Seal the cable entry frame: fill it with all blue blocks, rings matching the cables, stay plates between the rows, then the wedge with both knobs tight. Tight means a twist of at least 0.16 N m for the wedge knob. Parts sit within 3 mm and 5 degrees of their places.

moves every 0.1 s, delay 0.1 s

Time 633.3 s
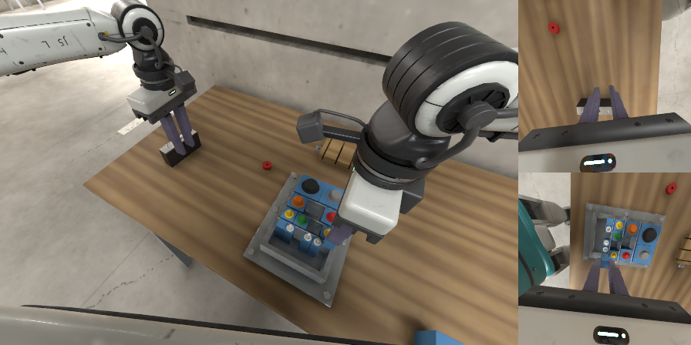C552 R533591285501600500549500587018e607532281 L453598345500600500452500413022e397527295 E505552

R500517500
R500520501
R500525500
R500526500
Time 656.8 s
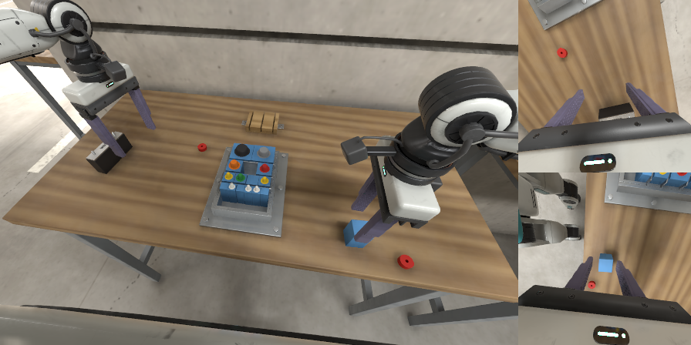C552 R553602295499600501514500599056e623540265 L413599354500600500464500407121e384530284 E505552

L448506512500495500500
R500501501500500500500 L456509510500496501500
L468511508501497501500
R500500500 L483508505501498501500
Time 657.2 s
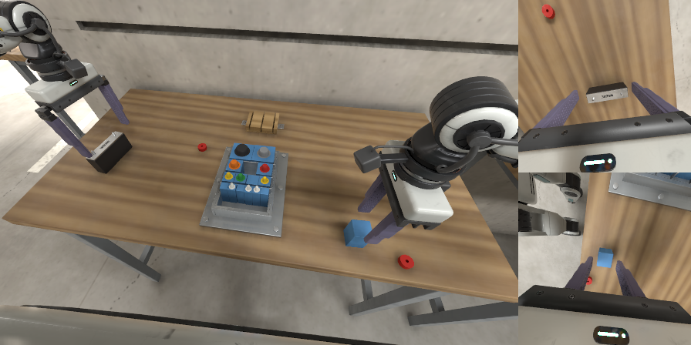C552 R555604295500600500510500599056e624540264 L392602358501600499470499405128e384532284 E505552

L494503501
hold
hold
hold
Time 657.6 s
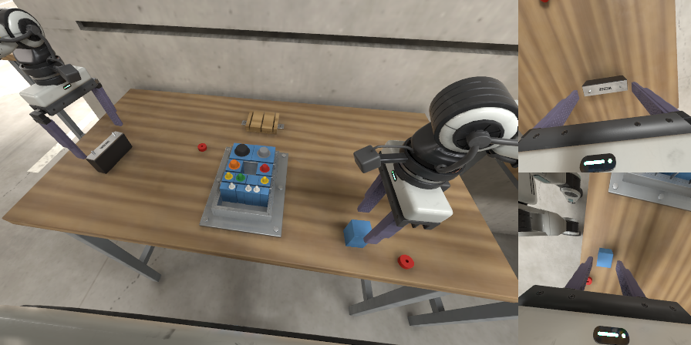C552 R555604295500600500511500599056e624540264 L389604359500600500471500404128e383532284 E505552

hold
hold
R500500501
hold
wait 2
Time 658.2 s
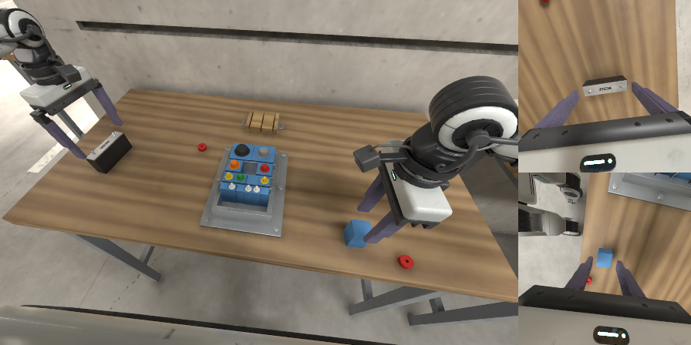C552 R555604296500600500511500599056e623540264 L389604359500600500471500404128e383532284 E505552

R500508500499501500500
R500516500499502500500
R500517499
R500513499
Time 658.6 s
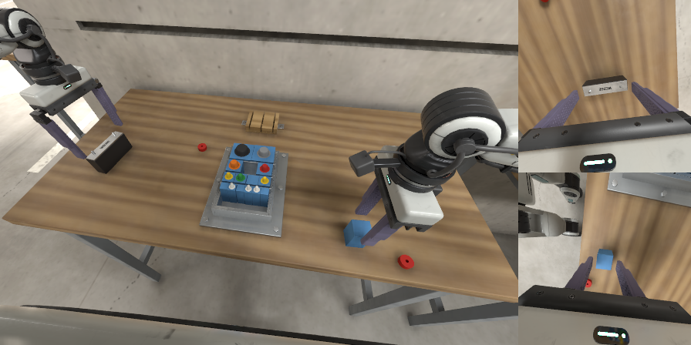C552 R555609296500600499512501599056e623542264 L389604359500600500471500404128e383532284 E505552

R500507500
hold
hold
R500500500500500500479
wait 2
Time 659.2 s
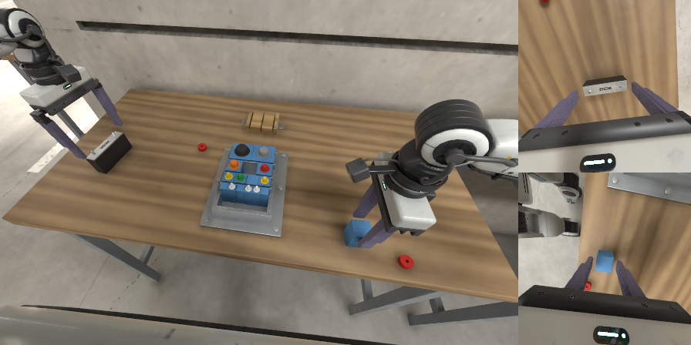C552 R555611296500600499512501599056e623543264 L389604359500600500471500404128e383532284 E505552

hold
hold
hold
R499497500500500500490
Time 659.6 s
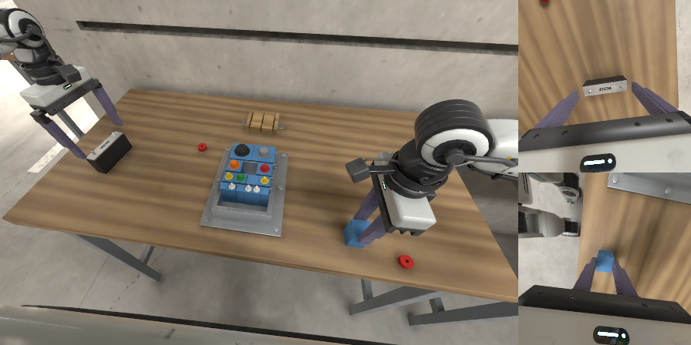C552 R555611296500600499512501599039e623543264 L389604359500600500471500404128e383532284 E505552

R495482503500500500490
R489466507500500500490e492482513
R479463514
R470469521
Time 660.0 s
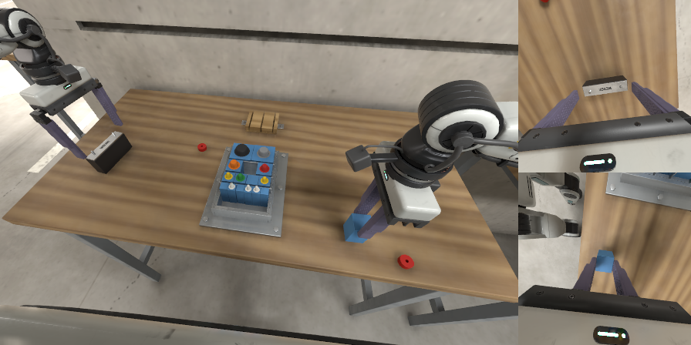C552 R552601298500600500512500599039e619538270 L389604359500600500471500404128e383532284 E505552

R463477525500501500500
R460483526
R459487527
R458490528
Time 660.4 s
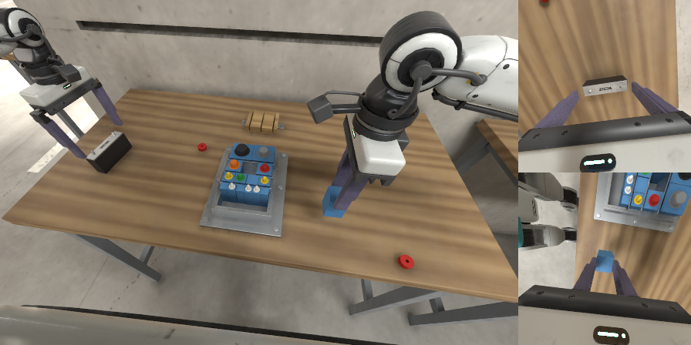C552 R538592307500600499513501599039e607534281 L389604359500600500471500404128e383532284 E505552

R458493529
R458495529
R458497529501501500500
R458498529
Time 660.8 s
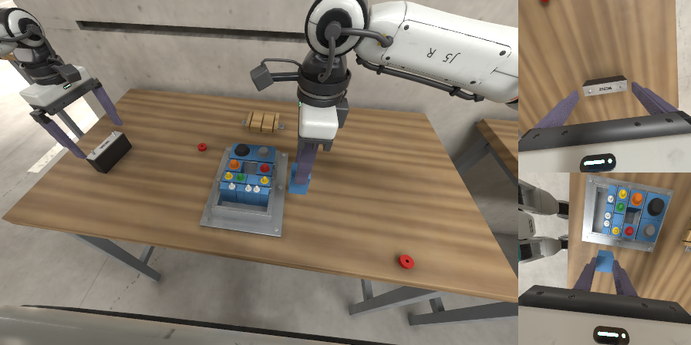C552 R517589321500600498514502599039e583531294 L389604359500600500471500404128e383532284 E505552

R458499529
R459500528502500501500
R465500525
R473500520
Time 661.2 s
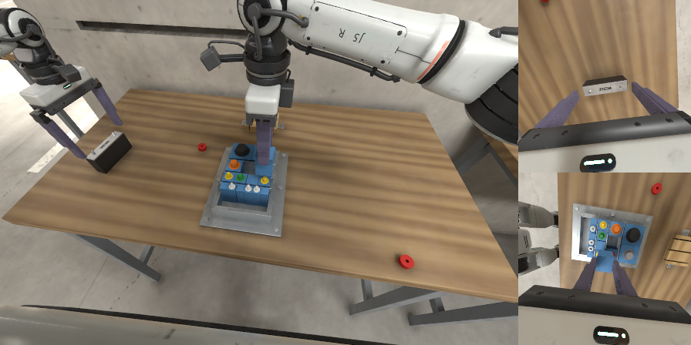C552 R501588331501600499515501599039e566530297 L389604359500600500471500404128e384532284 E505552

R485500511
R496500504
hold
hold
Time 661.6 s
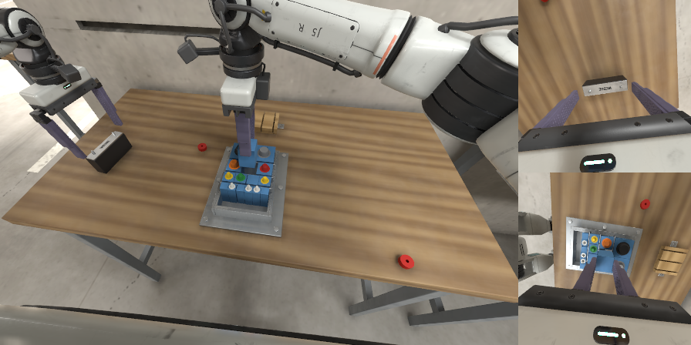C552 R494588337500600500514500599039e557530297 L389604359500600500471500404128e383532284 E505552

R500506500 L499510500
R499513500 L498520500500499500500
R500516500 L498522501
R500516500 L499518500
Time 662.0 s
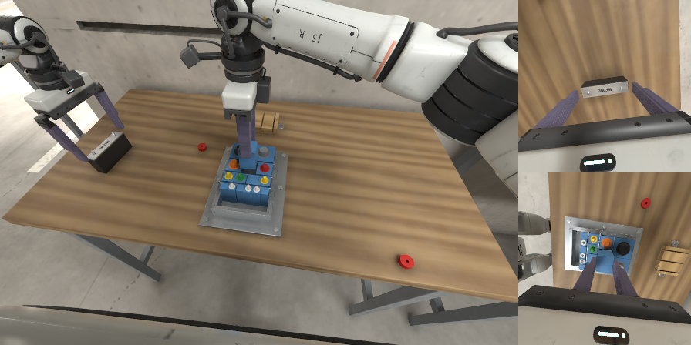C552 R494592337500600500514500599039e557532297 L389609359500600500472500404128e384535285 E505552

R500520500 L500510500
R500525500
R500526500
R500522500500500499500
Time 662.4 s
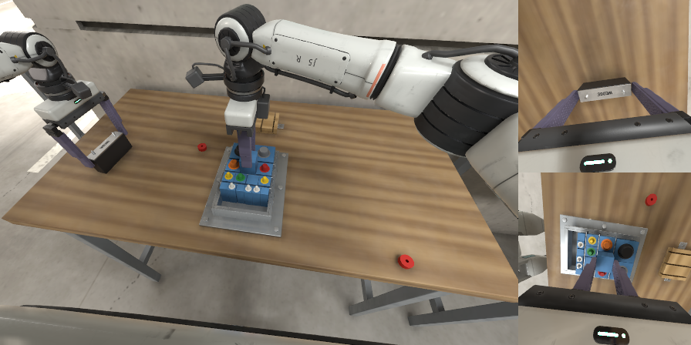C552 R494600337500600500514500599039e558536297 L389613359500600500472500404128e384536285 E505552

R500513500
R500504499500500500500
hold
R500500500
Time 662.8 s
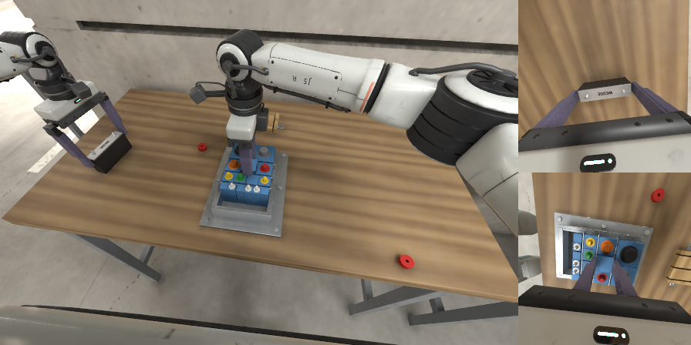C552 R494606336501600500514500599039e557539297 L389613359500600500472500404128e384536285 E505552

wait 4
R500500500500500500510 L500500500500500500487
R500500500500500500504
hold
hold
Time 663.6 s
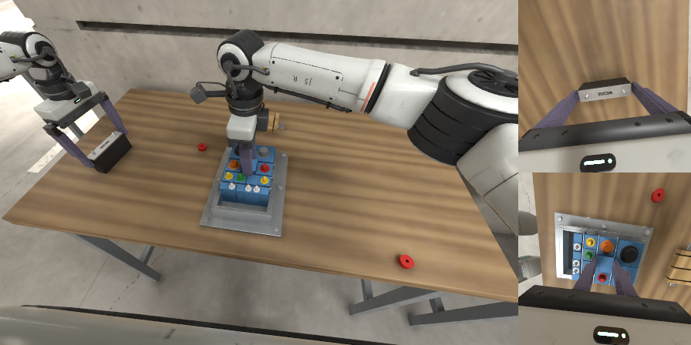C552 R494606336500600500514500599039e557539297 L389613359500600500472500404128e384536285 E505552

hold
hold
R502497498 L503493499500502500490
R510487494500501500500 L509477496500508500490
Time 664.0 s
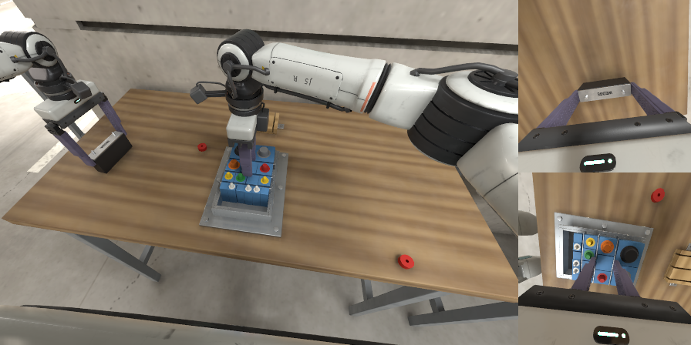C552 R494606336501600500514500599043e558539297 L389613359500600500472500404119e384535285 E505551

R521482487 L519464492500513500490
R534487479500502500500 L531464486500516500500
R541495474500503500500 L540472481500518500500
R544499472499503500500 L544480479500518499500
